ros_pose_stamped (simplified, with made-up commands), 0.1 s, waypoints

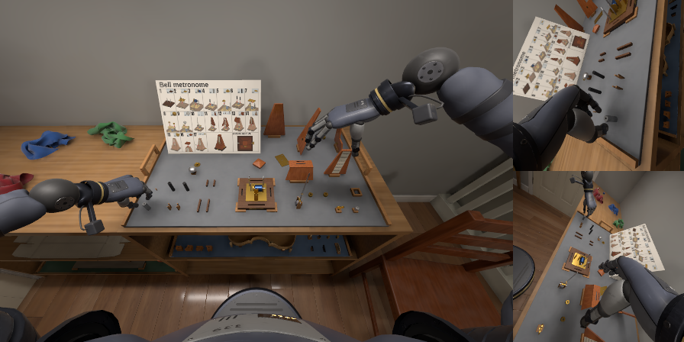R 476 -199 1087, 0 0 -100, 25 97 0, 96, tips 15 -12 123, 21 106 124, 4 106 125, -13 107 122, -28 104 102. L 432 385 890, 18 19 -97, -71 71 0, 13, tips 15 -27 124, 15 -66 125, 7 -43 74, -10 -40 66, -22 -39 60. Base. Head 0 50. Camera 127 0 1411, 64 0 -77, 0 -100 0
right_pose: {position: {x: 0.4758, y: -0.1990, z: 1.0867}, orientation: {x: -0.127, y: -0.992, z: 0.000, w: 0.000}}
right_gripper: {position: 0.0960}
right_thumb: {thumb_x: 0.0150, thumb_y: -0.0121, thumb_z: 0.1231}
right_index: {index_x: 0.0211, index_y: 0.1057, index_z: 0.1242}
right_middle: {middle_x: 0.0040, middle_y: 0.1063, middle_z: 0.1253}
right_ring: {ring_x: -0.0125, ring_y: 0.1067, ring_z: 0.1216}
right_little: {little_x: -0.0281, little_y: 0.1044, little_z: 0.1022}
left_pose: {position: {x: 0.4315, y: 0.3848, z: 0.8904}, orientation: {x: -0.380, y: 0.916, z: 0.051, w: 0.120}}
left_gripper: {position: 0.0128}
left_thumb: {thumb_x: 0.0151, thumb_y: -0.0271, thumb_z: 0.1244}
left_index: {index_x: 0.0153, index_y: -0.0665, index_z: 0.1252}
left_middle: {middle_x: 0.0066, middle_y: -0.0433, middle_z: 0.0742}
left_ring: {ring_x: -0.0102, ring_y: -0.0403, ring_z: 0.0659}
left_little: {little_x: -0.0216, little_y: -0.0392, little_z: 0.0598}
base: {forward: 0.0000, left: 0.0000, turn_left: 0.000}
head: {pan: 0.002, tilt: 0.873}

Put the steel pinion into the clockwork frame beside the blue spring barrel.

right_pose: {position: {x: 0.4764, y: -0.1997, z: 1.0862}, orientation: {x: -0.127, y: -0.992, z: 0.000, w: 0.001}}
right_thumb: {thumb_x: 0.0149, thumb_y: -0.0120, thumb_z: 0.1231}
right_index: {index_x: 0.0211, index_y: 0.1056, index_z: 0.1243}
right_ring: {ring_x: -0.0126, ring_y: 0.1067, ring_z: 0.1216}
right_little: {little_x: -0.0282, little_y: 0.1043, little_z: 0.1022}
left_pose: {position: {x: 0.4315, y: 0.3846, z: 0.8731}, orientation: {x: -0.380, y: 0.916, z: 0.051, w: 0.121}}
left_gripper: {position: 0.0130}
left_thumb: {thumb_x: 0.0146, thumb_y: -0.0263, thumb_z: 0.1250}
left_index: {index_x: 0.0146, index_y: -0.0668, index_z: 0.1257}
left_middle: {middle_x: 0.0066, middle_y: -0.0432, middle_z: 0.0742}
left_ring: {ring_x: -0.0099, ring_y: -0.0412, ring_z: 0.0655}
left_little: {little_x: -0.0213, little_y: -0.0392, little_z: 0.0599}
head: {pan: 0.004, tilt: 0.872}
